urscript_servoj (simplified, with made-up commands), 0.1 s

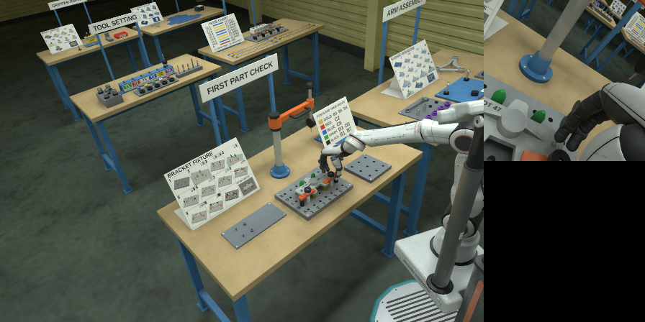R joints -34 1 114 -35 35 31, 556 298 105, 3 2 -100, 97 22 4, 56, tips 20 28 176, 34 105 178, 9 105 178, -14 58 89, -31 55 80. Torso joints 406. Base. Camera -709 918 1211, 81 -13 -57, -25 -96 -14
servoj([-0.5922, 0.0210, 1.9856, -0.6135, 0.6130, 0.5405])
rq_move(151)
set_thumb([0.020, 0.028, 0.176])
set_index([0.034, 0.105, 0.178])
set_middle([0.009, 0.105, 0.178])
set_ring([-0.014, 0.058, 0.089])
set_little([-0.031, 0.055, 0.080])
set_torso([0.406])
set_base([0.000, 0.000, 0.0000])

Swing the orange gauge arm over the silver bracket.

set_thumb([0.020, 0.027, 0.176])
set_ring([-0.015, 0.057, 0.092])
set_little([-0.030, 0.054, 0.082])
set_base([0.000, 0.000, 0.0002])
